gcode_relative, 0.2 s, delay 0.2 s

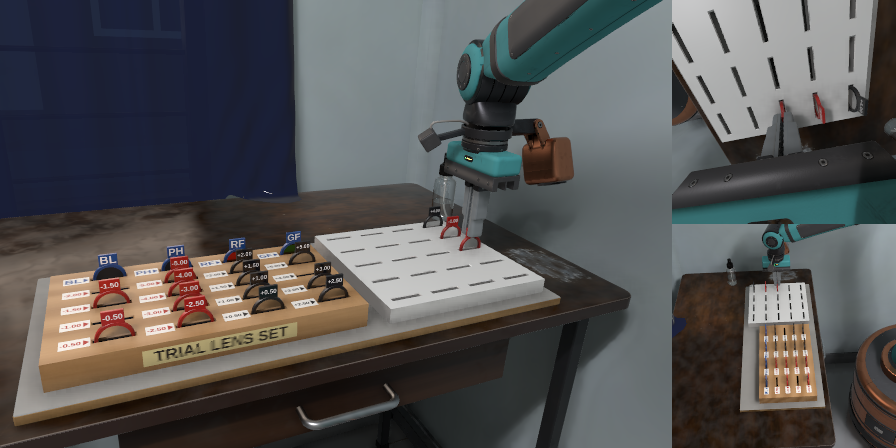R 652 -173 67, 0 0 -100, 100 1 0, 3. Camera 68 317 338, 85 -39 -35, -40 -92 4

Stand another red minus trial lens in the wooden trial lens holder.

G91 G1 X0.6 Y0.4 Z15.1 A0.0 B0.0 C0.0 S0.1
